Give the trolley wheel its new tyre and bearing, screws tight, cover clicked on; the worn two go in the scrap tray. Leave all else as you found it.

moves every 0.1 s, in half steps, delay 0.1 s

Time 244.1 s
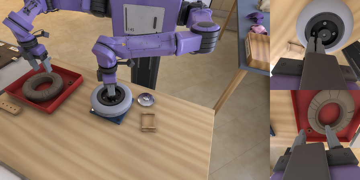C547 R394621391500600500402500522057e383571475 L477627361499600500483500599008e561566372

hold
hold
hold
L503500500
hold
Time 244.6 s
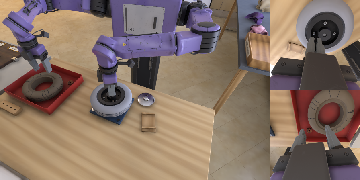C547 R394621391500600500402500522057e383571475 L478627361499600500483500599008e561566372

L504500498
hold
hold
L501500498
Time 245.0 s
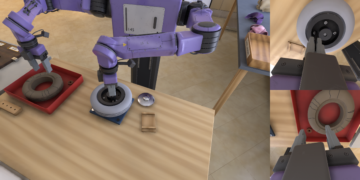C547 R394621391500600500402500522057e383571475 L478627361499600500483500599008e562566372

hold
hold
hold
L499500502
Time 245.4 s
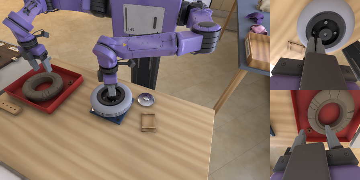C547 R394621391500600500402500522057e383571475 L478627361499600500483500599008e562566372

L498500503
L495498504
L495498504
L495498504
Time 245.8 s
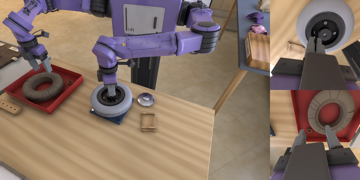C547 R394621391500600500402500522057e383571475 L478627361499600500484500599008e561566372

L495496504
L498492503
L498488503
L499490502
